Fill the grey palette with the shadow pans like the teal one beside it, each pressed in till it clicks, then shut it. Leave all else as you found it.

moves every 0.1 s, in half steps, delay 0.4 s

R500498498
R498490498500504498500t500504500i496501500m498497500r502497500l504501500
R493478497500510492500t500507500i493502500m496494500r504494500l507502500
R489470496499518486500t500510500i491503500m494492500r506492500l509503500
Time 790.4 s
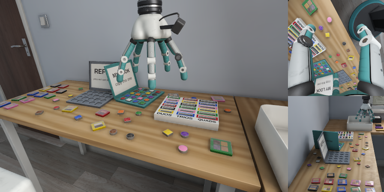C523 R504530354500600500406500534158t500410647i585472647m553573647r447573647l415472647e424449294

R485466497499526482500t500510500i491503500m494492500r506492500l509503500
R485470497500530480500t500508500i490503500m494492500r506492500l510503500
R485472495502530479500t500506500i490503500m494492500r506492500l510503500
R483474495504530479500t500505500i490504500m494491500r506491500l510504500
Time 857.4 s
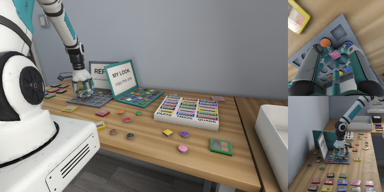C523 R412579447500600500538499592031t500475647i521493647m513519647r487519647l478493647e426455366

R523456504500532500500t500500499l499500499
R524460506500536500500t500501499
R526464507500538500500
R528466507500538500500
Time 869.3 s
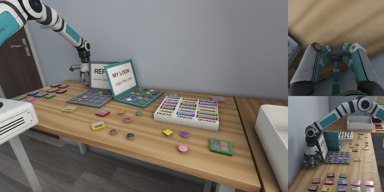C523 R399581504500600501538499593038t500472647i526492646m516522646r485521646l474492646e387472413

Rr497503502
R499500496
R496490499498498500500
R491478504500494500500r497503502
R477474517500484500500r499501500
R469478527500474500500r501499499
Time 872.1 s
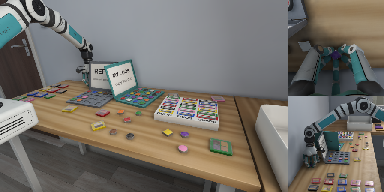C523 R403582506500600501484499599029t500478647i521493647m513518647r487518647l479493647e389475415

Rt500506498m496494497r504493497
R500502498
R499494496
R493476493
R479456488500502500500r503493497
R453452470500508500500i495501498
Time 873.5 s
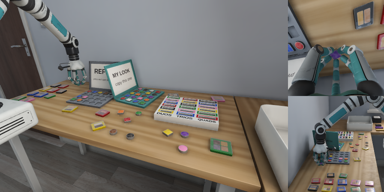C523 R388574484500600501503499600027t500478647i520494646m512518647r488517647l480493646e381455398

R566498401500520500500
R566498401498520500500
R566500401498520500500
R561504407500518500500
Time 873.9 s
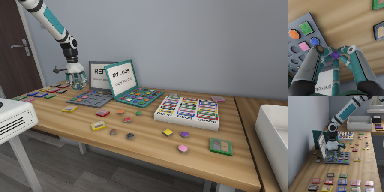C523 R399574462500600501519499598027t500478647i520494646m512518647r488517647l480493646e385445385

R555512414500516498500t500506497m498494498r502493497
R535520440498510498500
R514524469498506500500
R504518489
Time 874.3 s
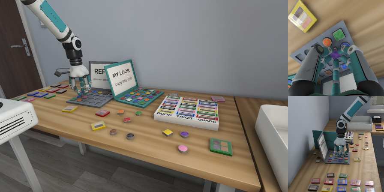C523 R413574441499600501533499594027t500478647i520494646m512518647r488517647l480493646e389440373

R502506498
R500498498500500498500
hold
hold
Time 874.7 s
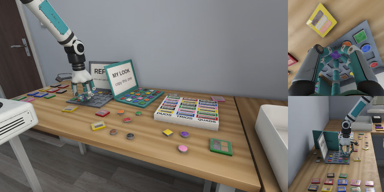C523 R418579433499600500538500592027t500478647i520493646m513517647r488517647l480493646e391440371

R502502500500494500500t500505498i496501498m498496498r502495498l505501498
R504506499500490500500t500502499i499500499m499499499r501498499l502500499
R502506500t500499500i501500500m500501500r499500500l499500500
Rm501500500r499501500
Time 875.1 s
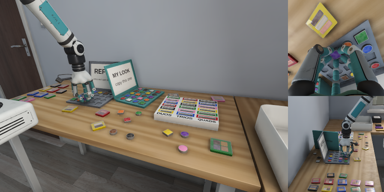C523 R418579433500600500538500592027t500478647i520493646m513517647r488517647l480493646e390440371

R500496498t500499500i501500500m501500500l499500500
R502492498m501501500r499501500
R502488498t500497500i503499500m502503500r498502500l497499500
R500484500t500494500i506498501m504506500r496506500l494498500
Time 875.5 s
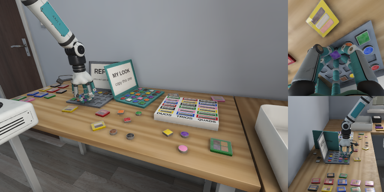C523 R418580433500600500534500594030t500476647i521493646m513519647r487518647l478493647e391440372

R499476515493500503500t500491500i510497501m506507500r494508500l491497500
R500472533483502507500t500492500i509497500m506507500r494508500l491497500
R501482549474504511500
R501494557468506512500
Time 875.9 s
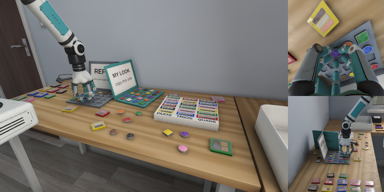C523 R418578433500600500534500594036t500473647i524492646m515521647r485521647l476492647e390439371

R501502555470504512500i502499500
R498504543478504510500t500500499
R498502521489502506500
R501500504496500501500
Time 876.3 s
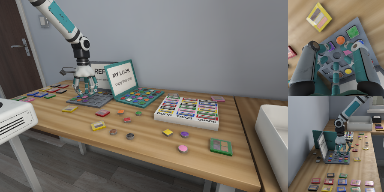C523 R418574442493598482536519591053t500465647i532490647m521528647r480528647l467489647e394445382

hold
hold
hold
hold
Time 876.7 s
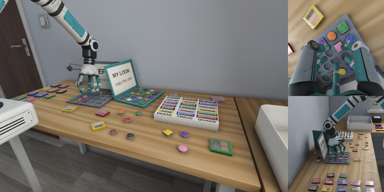C523 R417575448488595471536531588054t500465646i533489647m521528647r480529647l467489647e396452391

R502510500
R502522500
R502522500
R500512498
R493506497
R485500497
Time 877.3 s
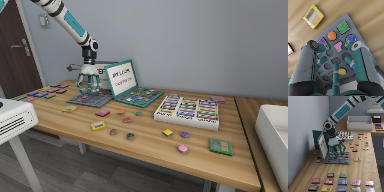C523 R417576448489595471536531588054t500465646i533489647m521528647r480529647l467489647e397453393

R479500498
R475500499
R469500498500500502500m503500500r502500499
R465502497
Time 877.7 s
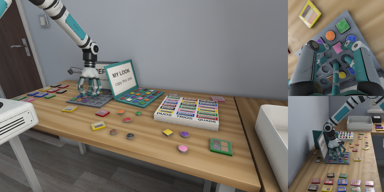C523 R417579448489595471536531588054t500465646i533489647m521528647r479528647l467489647e396453393

R462502495m507501502r508497498
R462504495m507502502r513496498
R462504495m507503502r519493497
R471504496r519493496
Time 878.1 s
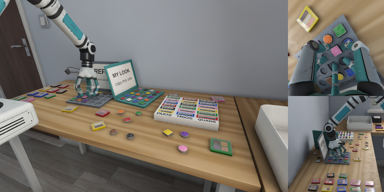C523 R412579449489595472537530588056t500465646i533489647m516527645r471531648l467489647e394452393

R481504498m504505502r520492496
Rr518491495
R495498497m502506503r519491495
R497490496r519491494
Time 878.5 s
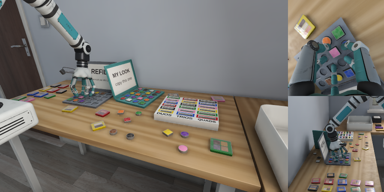C523 R406578448489595472537530588059t500465646i533489647m522525645r470532648l467489647e391451392

R497480496m498508503r519492494
R498474498r518493494
R502480498m496500499r496502502
Rm497497498r489505504
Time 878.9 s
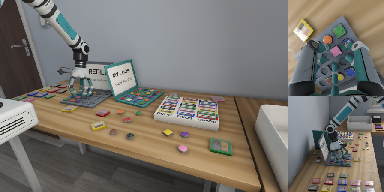C523 R404578448488595472536530588057t500465646i533489647m526525646r475529648l467489647e391451392

Rr489505504
Rr494504502
hold
Rr498501500
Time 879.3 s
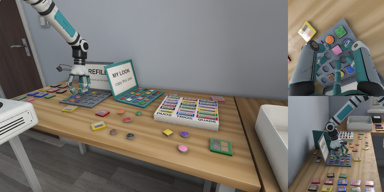C523 R404574448488595472536531588050t500465646i533489647m522531648r489524644l467489647e390450390

R507496493t500503500i497501500m498497500r502496500l504501500
R519490480t500504500i495502500m497496500l505502500
R539486460502500500500t500504500m497496500r503496500l505502500
R563486437504502497500t500504500i495502500m497496500r502497500l504502500
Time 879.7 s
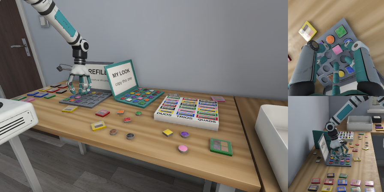C523 R404574448488595472536531588054t500465646i533489647m521529647r480528647l467489647e391450390

R582490421506502497500t500503499i495502498m497496498r503495498l505502498
R591494415506500497500t500512495i483505492m489485492r511485492l518506492
R593498415506500497500t500501500i499500500m499499500r500499500l501500500
R591500415506502497500t500504498i493502497m496494497r504494497l507502497
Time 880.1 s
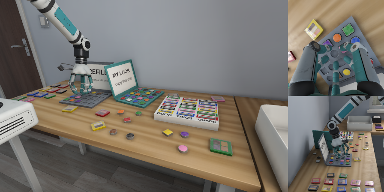C523 R412572440489596473537529588044t500470646i528491647m518525647r483524647l472491647e393446384

R591498415507502495500t500495503i508498504m504506504r495507504l492497504
R593498415507502495500t500497502i506498503
R593498415505502495500m504505503
R594500416506502497500
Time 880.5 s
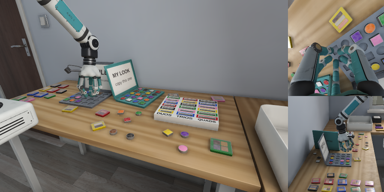C523 R432572423490597478538525589029t500475644i521493644m513518644r487517644l480494644e398442373

R592500417506500497500
R591498415505500495500
R593498415505502495500
R593498415505502495500
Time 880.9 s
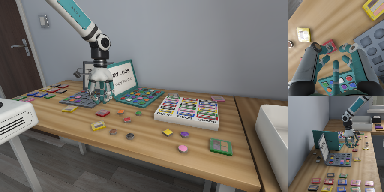C523 R452572405492598483540519590038t500473646i526492647m516522647r484522647l474492647e403440365

R594500416507502495500
R592498417507502495500
R591498415506500497500
R594498416506500497500
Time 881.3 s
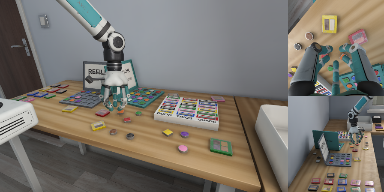C523 R471572387494599488541514590039t500473646i526491647m516522647r484522647l474492647e409441358

R594500416505502495500
R592500417505502495500
R590500417505502495500
R590500417505502495500
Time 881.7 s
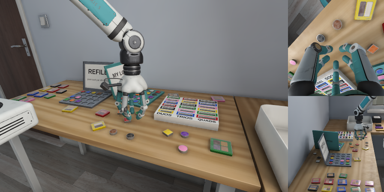C523 R491572369496600493542508590039t500473646i526491647m516522647r484522647l474492647e419444352

R585508422506502497500
R576520430506502497500
R559530446
R538532466
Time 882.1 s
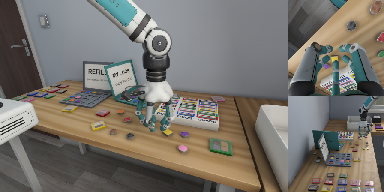C523 R511572351499600498544503590039t500473646i526491647m516522647r484522647l474492647e429450345

R519524484
R507510495
hold
hold
